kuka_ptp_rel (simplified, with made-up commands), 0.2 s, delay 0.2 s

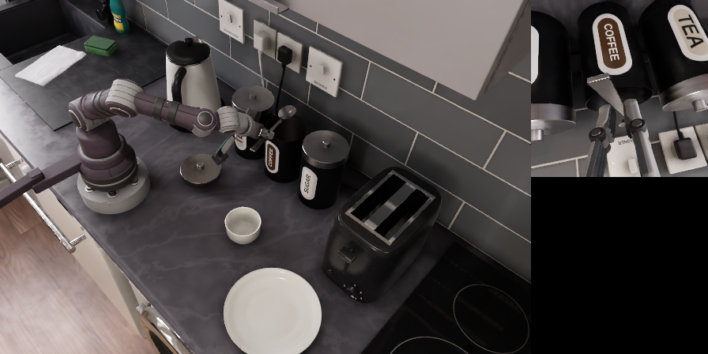R joints -3 48 37 73 -27 50 127, 252 280 1103, -17 69 -71, -97 -24 0, 9. Camera 779 -236 1780, -47 47 -75, 68 73 2

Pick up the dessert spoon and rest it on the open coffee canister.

PTP_REL {A1 -0.56, A2 1.04, A3 -1.01, A4 1.41, A5 0.31, A6 -2.36, A7 -1.35}
GRIP(0.0)
